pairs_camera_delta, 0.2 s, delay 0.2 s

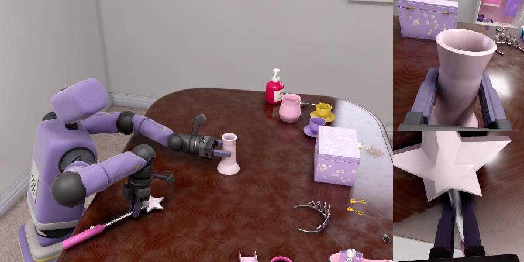R -177 229 1177, -19 91 38, 59 41 -69, 9. L 105 60 1329, 96 13 -24, -27 50 -82, 43. Camera 822, -1 -85 -52

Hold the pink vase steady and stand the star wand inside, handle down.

R: position x=+9 y=-53 z=-24 rotation rx=+2.0 ry=+1.1 rz=-1.9 grip=-9 | L: position x=+0 y=+0 z=+0 rotation rx=+0.1 ry=+0.0 rz=+0.0 grip=-8
